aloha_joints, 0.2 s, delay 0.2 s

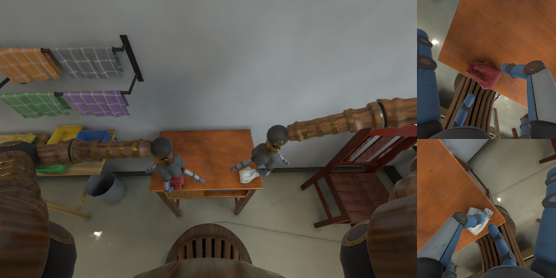R joints 53 94 -131 126 66 -55 -108, 475 -272 77, 1 0 -100, -99 -13 -1, 15, tips 0 -18 179, 146 0 157, 0 17 179, -146 0 157. L joints 57 70 -121 129 -125 80 70, 431 169 61, 0 0 -100, 98 -19 0, 95, tips 0 58 179, 144 0 159, 0 -57 179, -146 0 157. Torso joints 405. Base. Head 0 54. Camera 101 -10 860, 58 0 -81, 0 -100 -1
[0.994, 1.228, -2.114, 2.259, -2.183, 1.404, 1.221, 0.49, 0.000, 0.058, 0.179, 0.144, 0.000, 0.159, 0.000, -0.057, 0.179, -0.146, 0.000, 0.157, 0.931, 1.648, -2.285, 2.204, 1.155, -0.964, -1.889, 0.08, 0.000, -0.018, 0.179, 0.146, 0.000, 0.157, 0.000, 0.017, 0.179, -0.146, 0.000, 0.157, 0.405, 0.000, 0.000, 0.000, -0.002, 0.951]

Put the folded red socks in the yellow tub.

[1.003, 1.223, -2.113, 2.262, -2.186, 1.403, 1.237, 0.47, 0.000, 0.056, 0.179, 0.145, 0.000, 0.158, 0.000, -0.055, 0.179, -0.146, 0.000, 0.158, 0.908, 1.641, -2.282, 2.209, 1.154, -0.972, -1.891, 0.33, 0.000, -0.045, 0.179, 0.146, 0.000, 0.157, 0.000, 0.044, 0.179, -0.146, 0.000, 0.158, 0.405, 0.000, 0.000, 0.000, -0.002, 0.951]
